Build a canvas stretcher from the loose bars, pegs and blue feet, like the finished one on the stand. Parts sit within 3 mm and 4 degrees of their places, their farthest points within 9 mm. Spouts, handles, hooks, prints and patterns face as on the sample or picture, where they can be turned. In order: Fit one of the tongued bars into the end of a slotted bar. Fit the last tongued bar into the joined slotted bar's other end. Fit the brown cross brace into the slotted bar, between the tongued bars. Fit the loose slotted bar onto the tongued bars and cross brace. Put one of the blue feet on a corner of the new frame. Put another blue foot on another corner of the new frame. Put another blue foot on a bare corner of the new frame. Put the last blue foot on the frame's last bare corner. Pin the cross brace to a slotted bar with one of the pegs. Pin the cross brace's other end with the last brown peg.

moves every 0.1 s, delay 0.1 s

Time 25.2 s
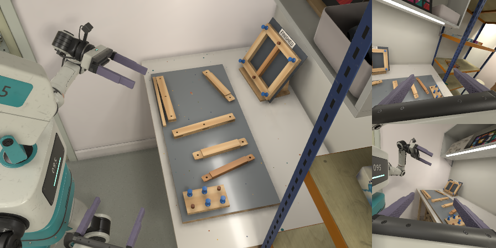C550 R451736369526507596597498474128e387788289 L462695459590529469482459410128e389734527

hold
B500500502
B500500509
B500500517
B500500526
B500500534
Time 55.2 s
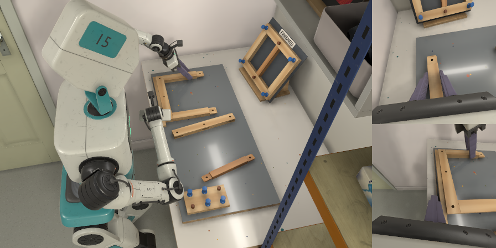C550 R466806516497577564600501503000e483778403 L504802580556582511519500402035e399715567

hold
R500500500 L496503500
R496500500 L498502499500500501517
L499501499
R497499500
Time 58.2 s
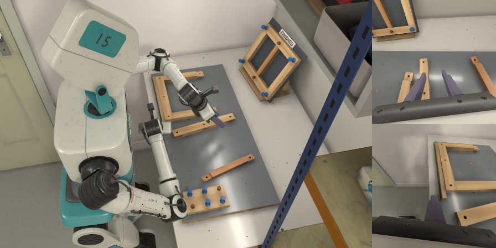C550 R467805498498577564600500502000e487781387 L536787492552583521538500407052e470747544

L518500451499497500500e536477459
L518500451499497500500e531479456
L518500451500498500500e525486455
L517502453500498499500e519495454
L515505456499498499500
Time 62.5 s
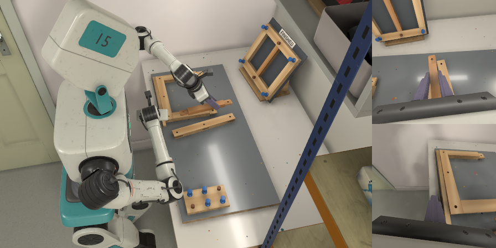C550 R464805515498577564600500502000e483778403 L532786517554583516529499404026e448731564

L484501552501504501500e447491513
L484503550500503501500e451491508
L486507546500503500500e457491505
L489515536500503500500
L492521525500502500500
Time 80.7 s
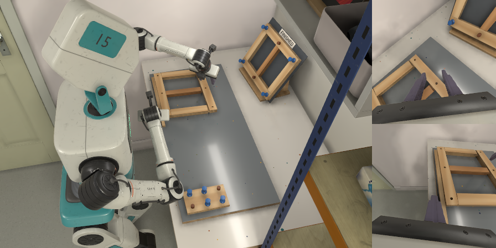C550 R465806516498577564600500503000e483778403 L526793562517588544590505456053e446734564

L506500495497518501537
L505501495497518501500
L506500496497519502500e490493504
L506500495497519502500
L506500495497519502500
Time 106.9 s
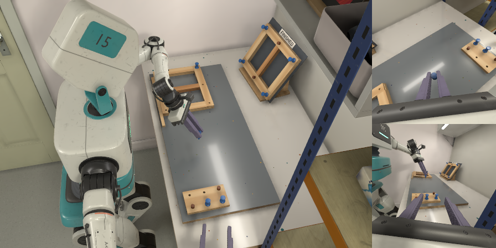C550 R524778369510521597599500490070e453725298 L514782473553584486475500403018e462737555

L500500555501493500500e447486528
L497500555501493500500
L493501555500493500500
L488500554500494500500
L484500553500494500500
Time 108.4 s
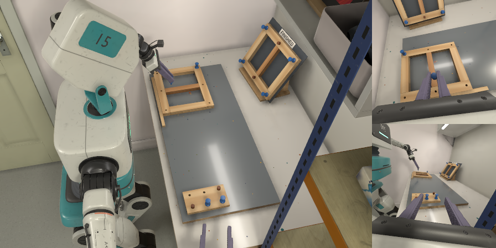C550 R524778370510521597599500490070e453725298 L483782552554584508515500401018e371709553

L467509531500486500500
L476516524500488501500
L487516514500493501500e496503497
L495511505
L499506501
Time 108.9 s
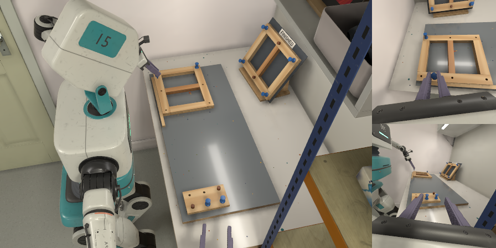C550 R524778370510521597599500490070e453725298 L465787568550584521539500408018e361706543

hold
hold
hold
hold
L500500505
L499500512
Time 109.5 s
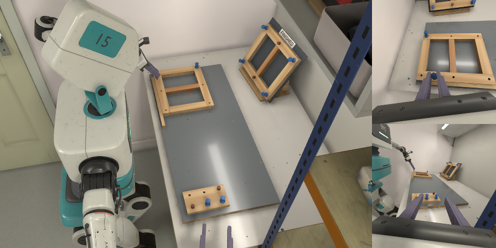C550 R524778370510521597599500490070e453725298 L465789568550584521539500408018e361707544

L498500520
L498501525
L498502526
L499503523501499499500
L499505514
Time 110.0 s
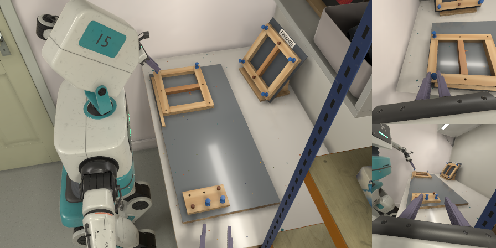C550 R524778370510521597599500490070e453725298 L464789580550584521539500408018e363706545

L499507505
L500509501
L500510500
L499511500
R500500500 L498514499499500501500
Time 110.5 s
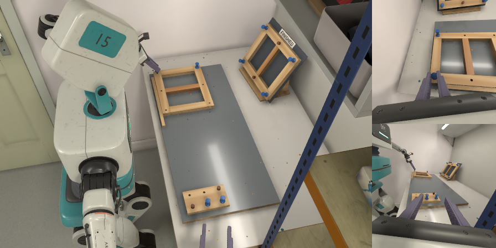C550 R524778369510521597599500490070e453725298 L464793583551583523540501408018e364707547

L498517500e504506505
L498518500498500504500
L498518500
L497519500
hold
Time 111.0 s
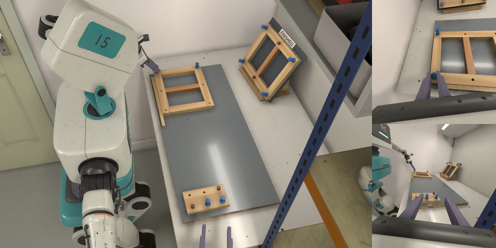C550 R524778369510521597599500490070e453725298 L464795583551583523539501408018e365708547

L497514499
hold
hold
L499507499
L500502499498500503517
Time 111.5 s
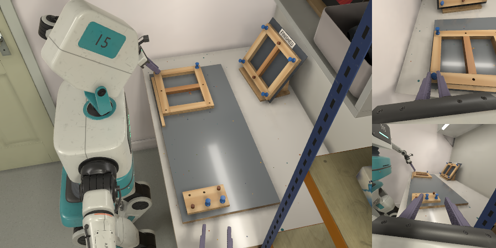C550 R524778369510521597599500490070e453725298 L464796583551583523539501408018e365708547

L500501499
hold
hold
L500499500
L500495500
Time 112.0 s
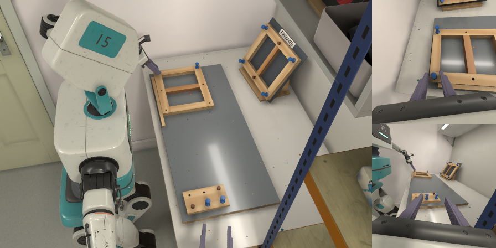C550 R524778369510521597599500490070e453725298 L464796583549585522539501408035e366708548

L500489499
L503480495500502500500
L508474489499504500503
L518479477499506500500e503501503
L527489465500508499500e509505510
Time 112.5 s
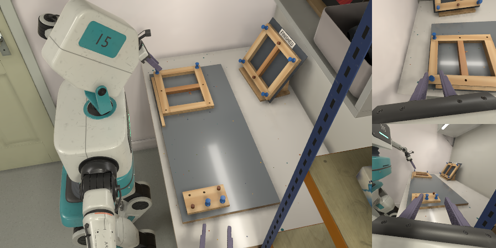C550 R524777369510521597599500490070e453725298 L467787579549585519536500407035e364706546

L533496458500509499500e515505516
L534499456500509499500e521507520
L534501456500508500500e527511524
L534500456500508500500
L534500456500508499500
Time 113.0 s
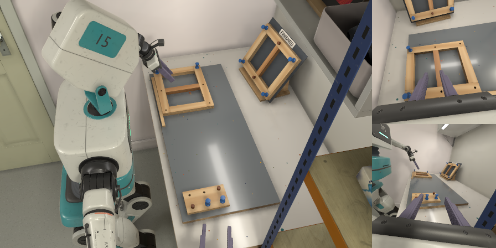C550 R524777369510521597599500490070e453725298 L485785556552584511521500402038e374710556

L533500456500507499500
L533500456499506500500
L533501456499506500500
L531501454500506499500
L528500452500506499500
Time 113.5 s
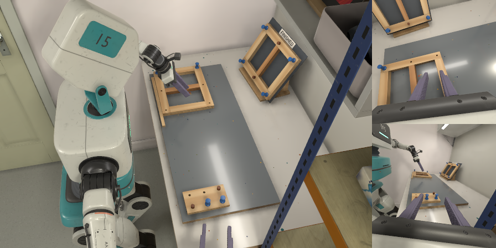C550 R524778370510521597599500490070e453725298 L503785531554584504508500400038e400720568

L524500451500506499500
L521500450500506499500
L517500447500506500500e560516493
L515499446500506500500
L514499446500506499500
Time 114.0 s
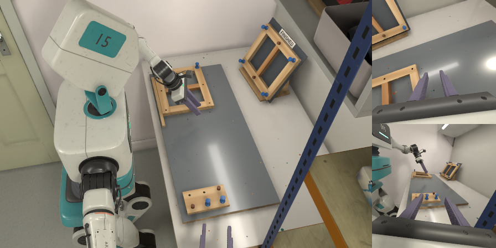C550 R524778370510521597599500490070e453725298 L514785503555584498497500400038e433731568

L513501446499506499500
L512501446499506500500
L512500446500507500500e550508467
L512499446500507499500e546505464
L512500446500507499500e541505462
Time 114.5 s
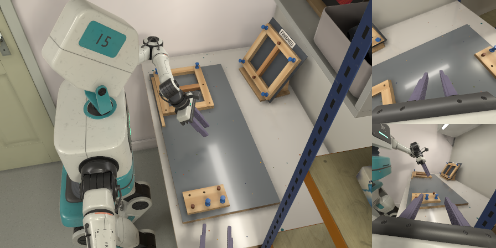C550 R524778369510521597599500490070e453725298 L521785474555583492486500401038e464738553

L511500446500507500500e537505460
L511500446499507500500e532503459
L511500445499508499500
L510499445499509499500
L509500445500509499500
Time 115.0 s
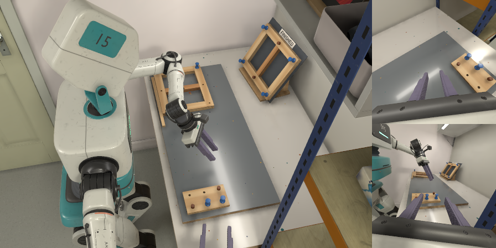C550 R524778369510521597599500490070e453725298 L527785443554583484472500404038e483740531

L509500446500509499500
L509500446499509499500
L508500447499509499500
L506504453499509499500
L504509462499508499500
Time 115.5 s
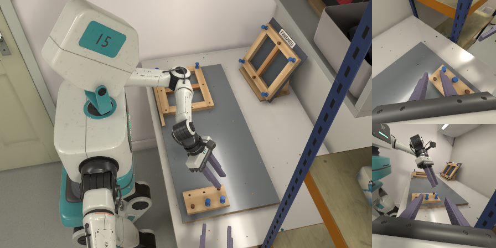C550 R524778369510521597599500490070e453725298 L531785414551583476457500410038e492740507

L503510477499505499500
L502509491
L501506499
hold
hold
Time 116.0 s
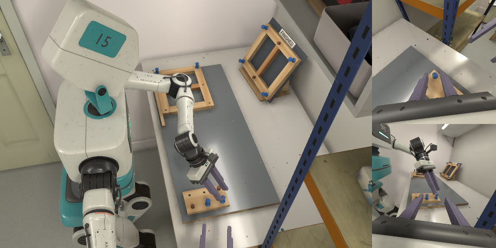C550 R524778369510521597599500490070e453725298 L532789405550582472451500413038e493742499

hold
hold
L501504499
L502508498
L503513497
L504515497
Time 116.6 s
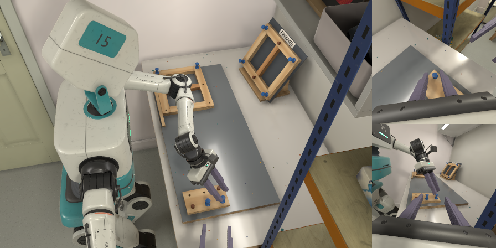C550 R524778369510521597599500490070e453725298 L533791405550582472451500413038e493743499

L503511498
L502506499500500500462
L501503499
L500503500
hold
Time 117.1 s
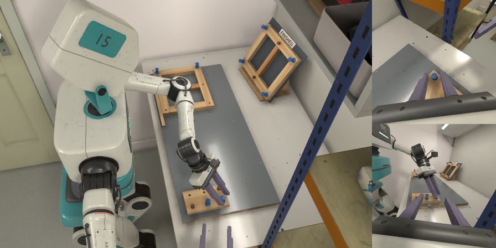C550 R524778369510521597599500490070e453725298 L534796404550582472451500413038e492746497

hold
hold
hold
hold
L500495500
L500488500
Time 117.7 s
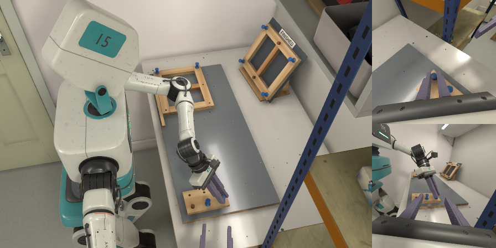C550 R524778369510521597599500490070e453725298 L534797404550582472451500413018e492746498

L500479501500499500500
L499472506500498500500e504483504
L498473519500497500500
L498478534501496500500
L498487545500495501500
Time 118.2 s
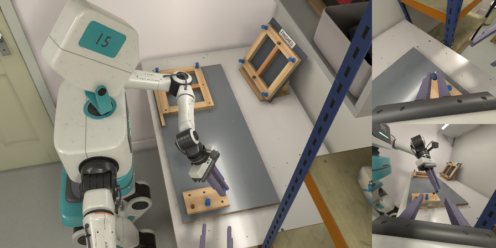C550 R524778369510521597599500490070e453725298 L534785408551582473454500411018e493740500

L497495550500494501500
L496499552500494500500
L496500553501494500500
L496501554501494501500
L496501554500494501500
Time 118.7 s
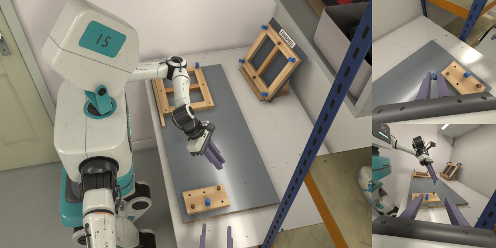C550 R524778369510521597599500490070e453725298 L532781435554582478463500407018e487739523

L496500554500494500500
L496500554501494500500e471495540
L497501553501494500500e468493539
L497501553500494500500
L496500553500494501500
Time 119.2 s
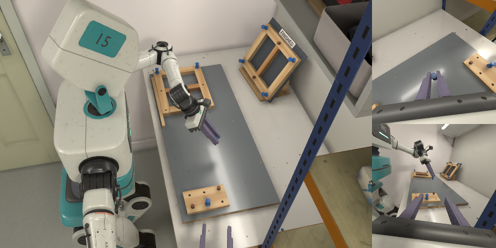C550 R524778369510521597599500490070e453725298 L530782462555582484473500404018e472738546

L496500553500494501500
L497500553501494500500
L496501553501495500500
L496502552500495500500
L497504549500494500500
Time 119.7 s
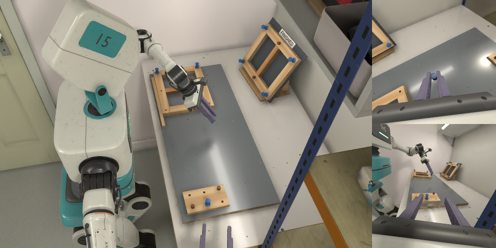C550 R524778369510521597599500490070e453725298 L529782491556582490483500401018e449735563

L497509541500495500500
L498514531501496500500
L499514517
L500510506500499500500
L500506501
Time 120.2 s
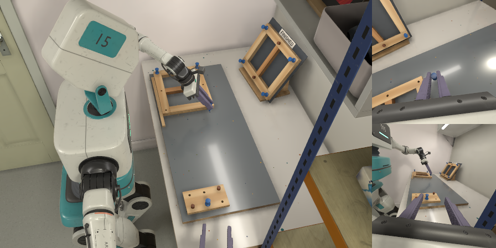C550 R524778369510521597599500490070e453725298 L527786513557582495492500400018e434733568

L500502500
hold
hold
hold
L501500506
L501500514
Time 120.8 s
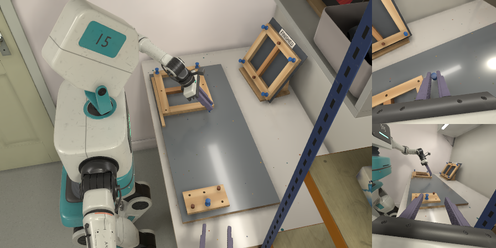C550 R524778369510521597599500490070e453725298 L527789514557582495492500400018e433733568

L501500522
L502501528
L502502529
L501502526
L501504517
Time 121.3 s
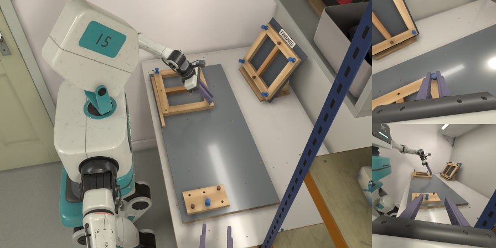C550 R524778369510521597599500490070e453725298 L528789526557582495492500400018e426731569

L501508507
L500511502
L499511500
L498511500
L498515500
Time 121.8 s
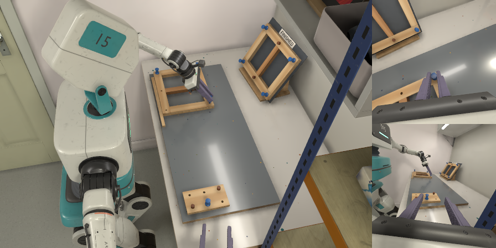C550 R524778369510521597599500490070e453725298 L528793531557582495492500400018e424730570

L498518500
L497518500500500504500
L497518501
L497520501
hold
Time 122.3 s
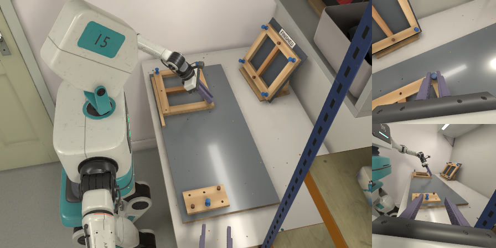C550 R523778369510521597599500490070e453725298 L528794530559581496492501400018e424731570

L497520501
hold
hold
L498507500e504498500
L499502499500500504517
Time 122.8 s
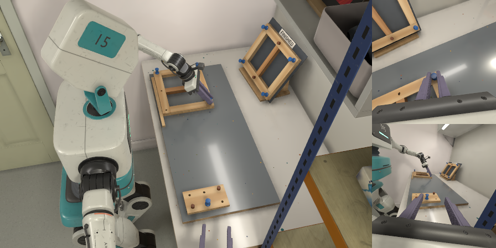C550 R524778369510521597599500490070e453725298 L528796530558581495492500400018e424731570

L499501499
hold
hold
L500499500
L500495500
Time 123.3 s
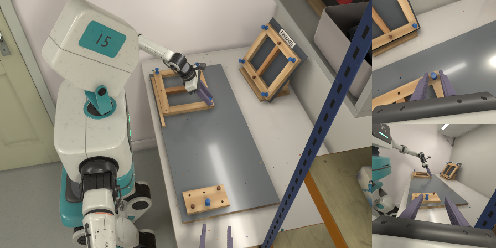C550 R524778369510521597599500490070e453725298 L528796530555583495492500400035e425731569

L500489499
L500480495500501499500
L499475489500503500503
L498479474500506500500
L498487459500508500500
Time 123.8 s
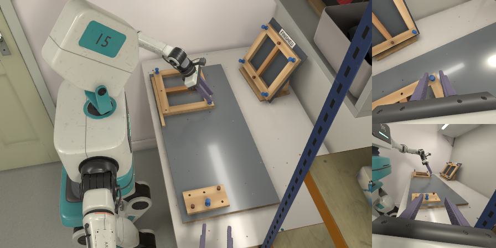C550 R524777369510521597599500490070e453725298 L528787527555583494489500401035e425729570

L497494450500509500500
L497497447500509501500
L497500446500509501500e533507492
L497500446500509500500e534506490
L496500446500510500500e535507487
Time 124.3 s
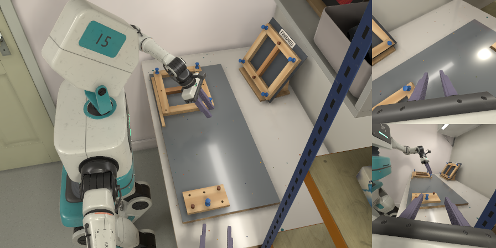C550 R524778369510521597599500490070e453725298 L526785499553583485472500404038e439733567

L496500446500510500500e537509483
L496501445499510500500e538508479
L496501446499509500500
L496500446500509500500
L497500446500510500500
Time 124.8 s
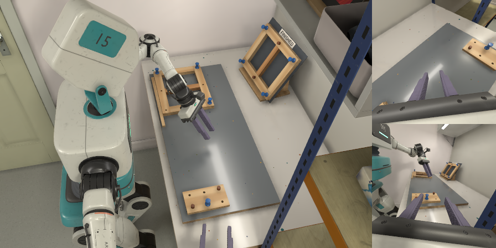C550 R524778369510521597599500490070e453725298 L524785469550583475455500411038e460737556

L497500446500510501500
L496500446500509501500e534503465
L496500446500509500500e531501463
L496500446500510500500e528501460
L496499446499510500500e524501460
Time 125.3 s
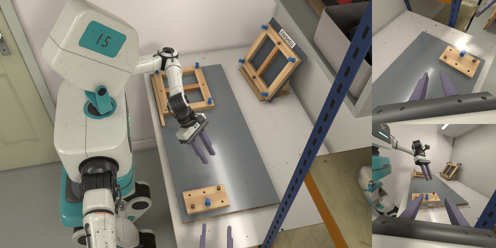C550 R524778369510521597599500490070e453725298 L522785442544584468441500419038e480740537

L496500447499509500500
L496501448499509500500
L497502450500509500500
L497504456500508499500
L497508464499507499500
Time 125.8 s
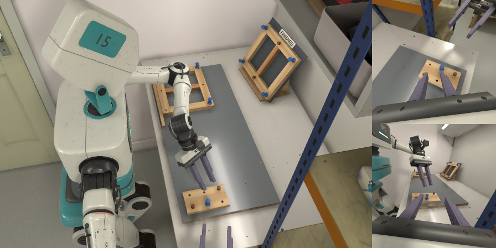C550 R524778369510521597599500490070e453725298 L519786410537584461427500432038e491740513

L498510479499504500500
L499509493
L500505499
hold
hold
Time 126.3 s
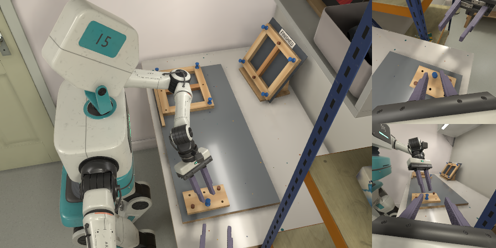C550 R524778369510521597599500490070e453725298 L518789403535584458424500435038e492742505

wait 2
L501504499
L502508497
L503513496
L503515496
L501511497
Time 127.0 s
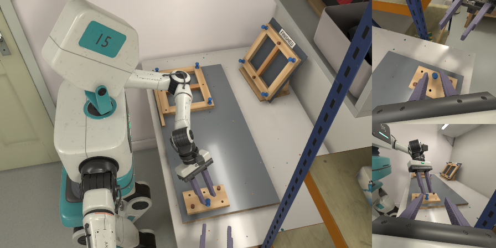C550 R524778369510521597599500490070e453725298 L519792402535584459424500435038e492744504

L501506498500500500462
L501503499
L500503500
hold
hold
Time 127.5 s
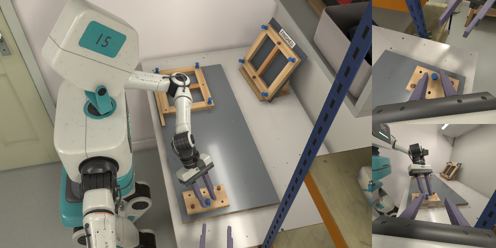C550 R524778369510521597599500490070e453725298 L520797401535584459424500435038e491746503

hold
hold
hold
L500494500
L500488500
L499478502
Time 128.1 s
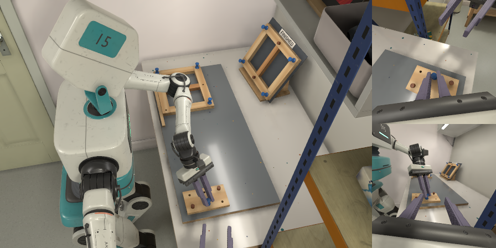C550 R524778369510521597599500490070e453725298 L520796401535584458424500435018e491746504

L499471507
L495473521500501500500
L491479535
L489488545500501500500
L488495550e483496549
